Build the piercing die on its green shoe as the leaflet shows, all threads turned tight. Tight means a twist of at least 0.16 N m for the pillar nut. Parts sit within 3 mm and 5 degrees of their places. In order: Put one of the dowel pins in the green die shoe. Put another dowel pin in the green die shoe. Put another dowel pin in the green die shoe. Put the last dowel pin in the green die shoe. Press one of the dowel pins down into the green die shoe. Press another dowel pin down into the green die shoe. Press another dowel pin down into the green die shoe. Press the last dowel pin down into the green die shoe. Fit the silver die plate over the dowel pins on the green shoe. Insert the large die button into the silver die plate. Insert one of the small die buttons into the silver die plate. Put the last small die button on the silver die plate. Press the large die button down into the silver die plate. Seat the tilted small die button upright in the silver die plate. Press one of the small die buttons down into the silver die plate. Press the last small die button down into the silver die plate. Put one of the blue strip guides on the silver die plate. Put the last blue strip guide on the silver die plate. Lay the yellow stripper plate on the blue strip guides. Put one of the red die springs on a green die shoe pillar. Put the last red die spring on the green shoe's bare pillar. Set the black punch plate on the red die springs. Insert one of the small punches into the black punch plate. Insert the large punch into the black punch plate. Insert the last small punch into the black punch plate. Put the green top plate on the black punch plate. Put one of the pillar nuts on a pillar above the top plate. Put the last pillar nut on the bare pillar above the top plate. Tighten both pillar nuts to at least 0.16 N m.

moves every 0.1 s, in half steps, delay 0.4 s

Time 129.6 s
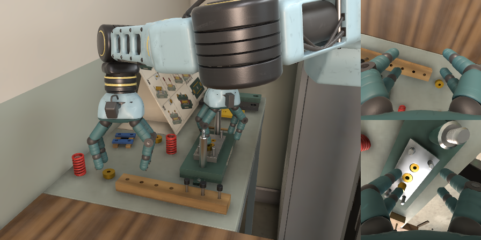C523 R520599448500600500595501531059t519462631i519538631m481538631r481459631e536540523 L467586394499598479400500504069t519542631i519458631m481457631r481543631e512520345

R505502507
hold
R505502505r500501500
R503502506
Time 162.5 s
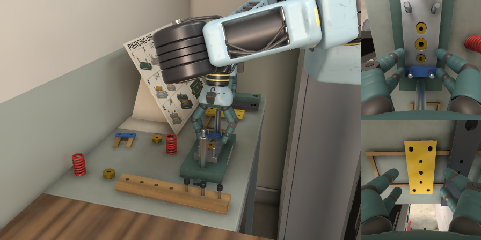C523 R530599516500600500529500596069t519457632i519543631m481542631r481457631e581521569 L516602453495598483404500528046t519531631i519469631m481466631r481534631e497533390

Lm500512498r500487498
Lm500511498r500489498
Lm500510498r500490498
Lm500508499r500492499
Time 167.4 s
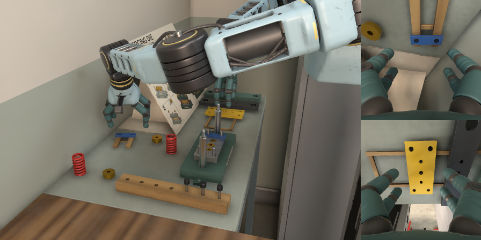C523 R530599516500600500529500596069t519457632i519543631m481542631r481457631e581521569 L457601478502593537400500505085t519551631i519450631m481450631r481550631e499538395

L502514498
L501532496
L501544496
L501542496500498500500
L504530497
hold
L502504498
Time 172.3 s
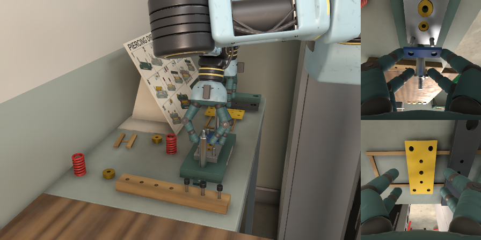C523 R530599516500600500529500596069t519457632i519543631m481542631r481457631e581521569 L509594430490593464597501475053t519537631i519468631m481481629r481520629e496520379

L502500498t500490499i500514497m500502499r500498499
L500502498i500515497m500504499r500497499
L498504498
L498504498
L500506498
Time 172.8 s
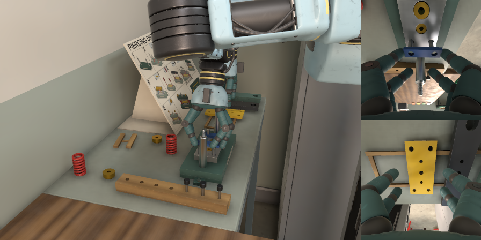C523 R530599516500600500529500596069t519457632i519543631m481542631r481457631e581521569 L509595430490593464596500472054t519537631i519468631m481478630r481522630e496521379

L502508498t500492499i500513497m500498500r500501500
L502508498t500493499i500512498m500497501r500503501
Li500511498m500496501
Lm500498500
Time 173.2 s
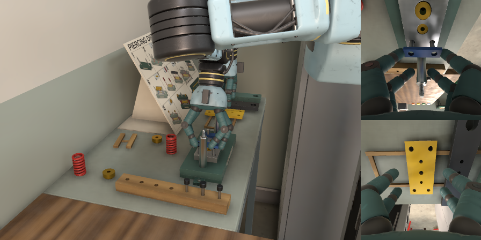C523 R530599516500600500529500596069t519457632i519543631m481542631r481457631e581521569 L508596430490593464596500472053t519537631i519468631m481482629r481519629e496521379

Lt500492500i500514498m500501500r500499500
Lt500491499i500515497m500503499r500497499
hold
hold
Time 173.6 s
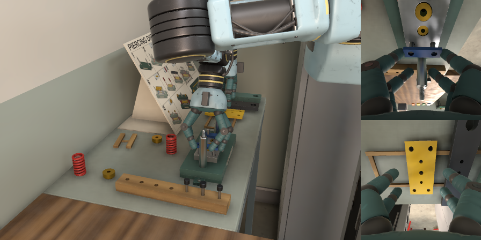C523 R530599516500600500529500596069t519457632i519543631m481542631r481457631e581521569 L508597430490593464596500472053t519537631i519468631m481479629r481521629e496522380

L502516498t500492499i500513497m500499500r500501500
L502528500t500493500i500512498m500498501r500503501
L502528500t500494500i500511498m500497501
Lm500497501r500503501
Lt500492499i500514498m500501500r500499500
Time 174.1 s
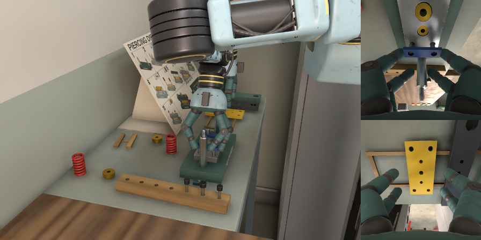C523 R530599516500600500529500596069t519457632i519543631m481542631r481457631e581521569 L508597430490593464596500472053t519537631i519468631m481481629r481519629e496522380

L502500498t500490499i500515497m500503499r500497499
hold
Lt500491499
Lt500496500i500508499m500500501r500500501
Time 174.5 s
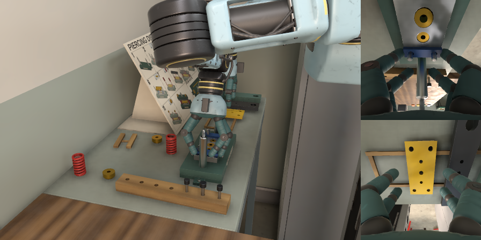C523 R530599516500600500529500596069t519457632i519543631m481542631r481457631e581521569 L508601430490593464596500472054t519537631i519468631m481479630r481522630e496524380

Lt500501500i500500501m500499501r500501501
Lt500502500i500498500m500496501r500504501
Lt500504500i500496500m500494500r500506500
Lt500509500i500491500m500483501r500517501
Lt500507500i500492500m500482501r500518501
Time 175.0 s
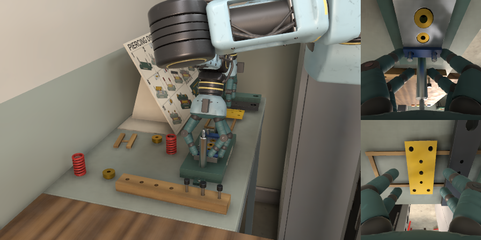C523 R530599516500600500529500596069t519457632i519543631m481542631r481457631e581521569 L508601430490593464596500472054t519537631i519467631m481481629r481520629e496524380

Lt500501500i500495500m500485501
Lt500497499r500508500
Lm500495500r500504500
Lt500498500
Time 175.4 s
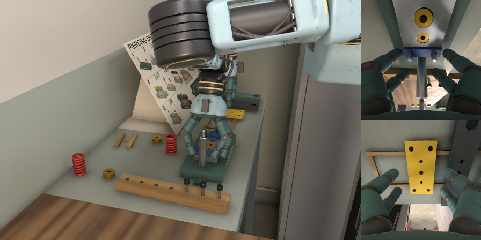C523 R530599516500600500529500596069t519457632i519543631m481542631r481457631e581521569 L509601430490593464596500472067t519544631i519461632m481471630r481530630e496524380

hold
Lr500501500
hold
hold
hold
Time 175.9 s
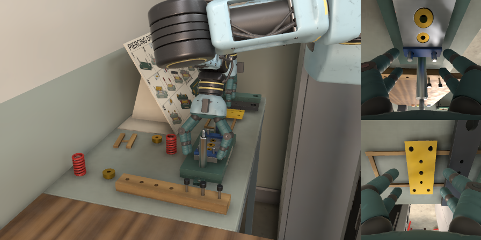C523 R530599516500600500529500596069t519457632i519543631m481542631r481457631e581521569 L508601430490593464596500472068t519542631i519458632m481459631r481541631e496524380

hold
R502514498 L502462498
R502528498 L501422496
R504542497 L495384481504500499500
R504546499 L485378456510500498500
R504546497 L462410413517500495500
R502540498 L436454374525500492500
R501526496 L409494356531500489500
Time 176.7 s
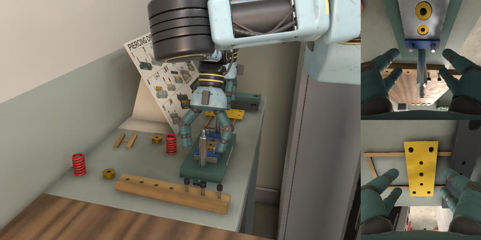C523 R530602516500600500529500596069t519457632i519543631m481542631r481457631e580522569 L508594430490593464596500472068t519542631i519458632m481458631r481541631e496522379

L389514360533500491500
L372522380531500491500
L365524402529500493500
L376522430525500494500
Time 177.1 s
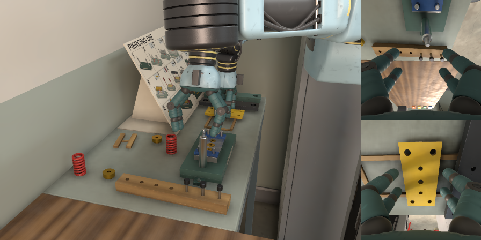C523 R530609516500600499529500596069t519457632i519543631m481542631r481457631e579525568 L501580416493596475596500472068t519542631i519458632m481458631r481542631e502514359

L399518451520500497500
L437512473
L470506487506500501500
hold
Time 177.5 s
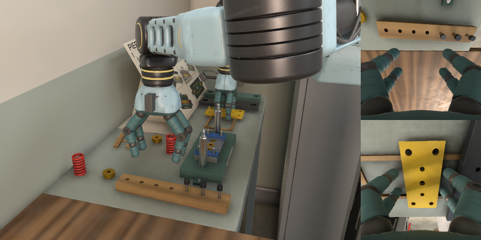C523 R531610515500600500529500596069t519457632i519543631m481542631r481457631e578526568 L481584398499600493596499472068t519542631i519458632m481458631r481542631e519516337

hold
hold
hold
hold
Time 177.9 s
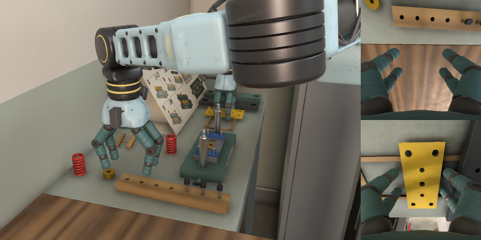C523 R530610515500600500529500596069t519457632i519543631m481542631r481457631e578526568 L470586393501600500596499472068t519542631i519458632m481458631r481542631e520517336

hold
R503500504 L502498502
hold
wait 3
Rt500511500i500489500m500489500r500511500
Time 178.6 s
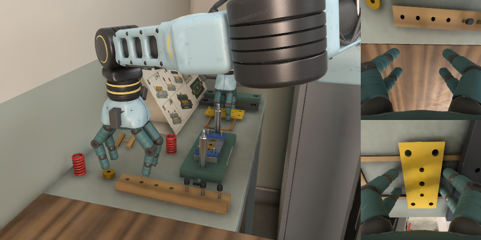C523 R530610516500600500529500596069t519457632i519543631m481542631r481457631e578526568 L470586393500600500596500472068t519542631i519458632m481458631r481542631e520517336

hold
Rt500502500i500498500m500499500r500502500
Rt500506498i500489498m500488498r500511498
Rt500518496i500473493m500472493r500527493 L502500502
Rt500528492i500459485m500459485r500541485
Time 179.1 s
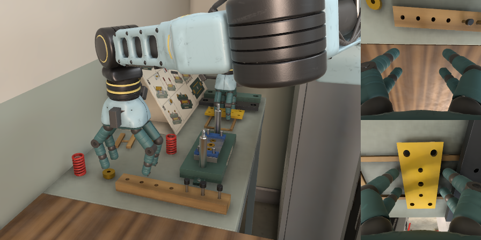C523 R531610516500600500529500596065t519460632i519541632m481541631r481459632e579526568 L470586393500600500596500472068t519542631i519458632m481458631r481542631e520517336

R502496500m500460485
R502490500
R505470491500506500500t500525493
R506442475500516500500
R507414444500534500500
R508392410500556500500
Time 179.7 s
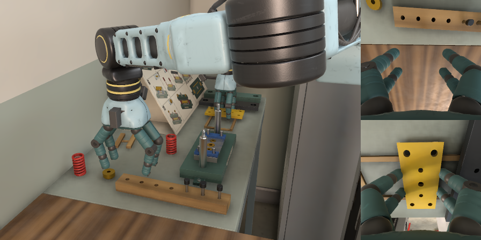C523 R531611516500600500529500596051t519466631i519534631m481534631r481466631e578526568 L470586393500600500596500472068t519542631i519458632m481458631r481542631e520517337

R505384380500570500500e412478465
R500384360500580500500e384478447
R493392351500584500500e367474428
R484402345500586500500e359476403
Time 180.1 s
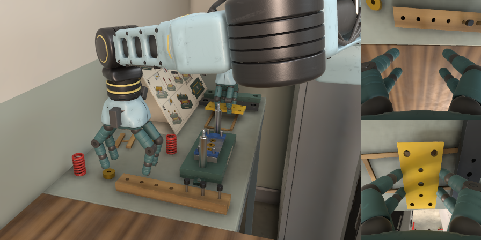C523 R531603513500600500536500593051t519466630i519534631m481534631r481466631e578524568 L470586393500600500596500472068t519542631i519458632m481458631r481542631e520517336

R471414341500588500500e362476384
R456430337500588500500e371474364
R444460339498590500500
R435502344498588500500
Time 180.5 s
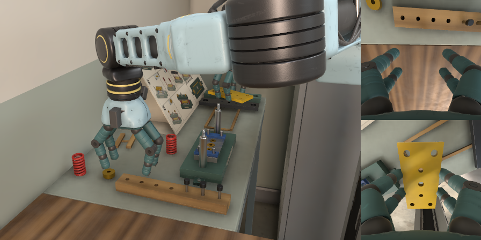C523 R531585492500600500572500570051t519466630i519534631m481534631r481466631e562521561 L470586393500600500596500472068t519542631i519458632m481458631r481542631e520517337

R437550368498584500500
R446598401498574502500
R464618441498560502500
R481614471498542502500
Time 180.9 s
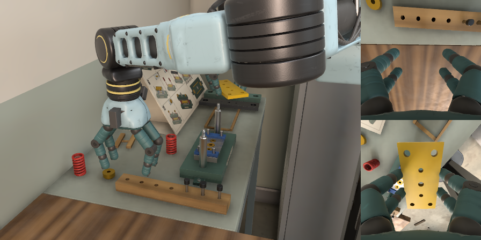C523 R524573466500600501596499526051t519466630i519534631m481534631r481466631e540517540 L470586393500600500596500472068t519542631i519458632m481458631r481542631e520517337

R495584491498526502500
R502548498
hold
hold
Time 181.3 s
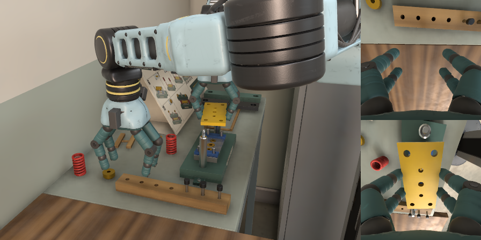C523 R515586447501600501598499482051t519466630i519534631m481534631r481466631e532523520 L470586393500600500596500472068t519542631i519458632m481458631r481542631e520517337

hold
hold
R501496504
R501498504
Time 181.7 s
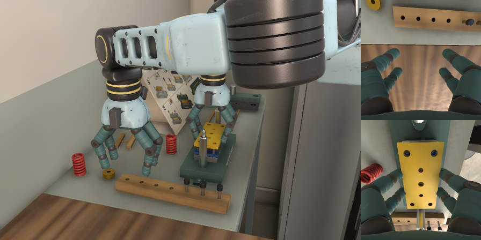C523 R514597445501600501596500471051t519466630i519534631m481534631r481467631e532528518 L470586393500600500596500472068t519542631i519458632m481458631r481542631e520517337

R501500504498500500500
R500506502
R502508502
R502510502
R502512502
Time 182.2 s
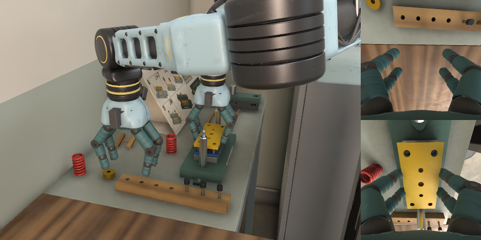C523 R513597446500600501596500471051t519466630i519534631m481534631r481467631e532528518 L470586393500600500596500472068t519542631i519458632m481458631r481542631e520517336

R502512502
R502512502
R502510502
hold
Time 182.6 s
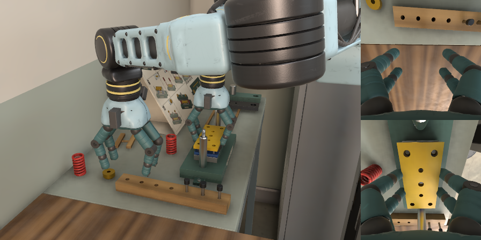C523 R513598446500600500596500471051t519466630i519534631m481534631r481467631e532529518 L470586393500600500596500472068t519542631i519458632m481458631r481542631e520517336

hold
hold
R502500502t500515497i500475494m500474494r500525494
Rt500503500i500496500m500496500r500504500
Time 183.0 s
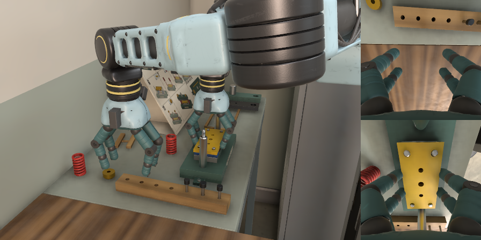C523 R513601446500600500596500471051t519466630i519534631m481534631r481467631e533530518 L470586393500600500596500472068t519542631i519458632m481458631r481542631e520517336

Rt500498500i500502500m500502500r500498500
Rt500496500i500503500m500503500r500496500
Rt500493500i500506500m500506500r500493500
Rt500493500i500507500m500507500r500493500
Rt500496500i500505500m500504500r500496500
Ri500502500
hold
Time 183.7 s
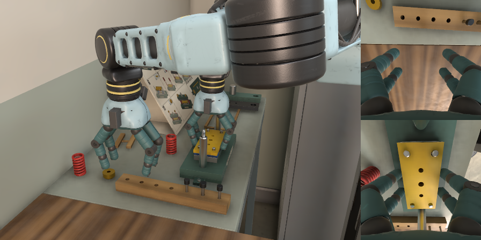C523 R513601446500600500596500471057t519464631i519537631m481537631r481464631e533531518 L470586393500600500596500472068t519542631i519458632m481458631r481542631e520517337

hold
R502486502
R500456502
R483430507
R444420519
